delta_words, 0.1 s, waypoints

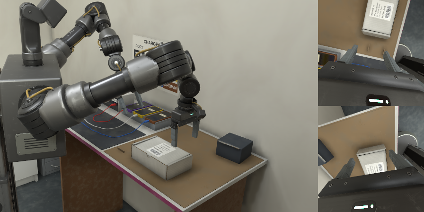R 123 519 1048, 2 100 3, -74 4 -67, 100. L -86 506 1297, 38 90 -23, -73 14 -67, 76. Base. Camera 690, 2 35 94, 100 -5 0

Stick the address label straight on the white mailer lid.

R right 25 up 19 near 29 tipaway 0 open 1 L right 0 B500500500
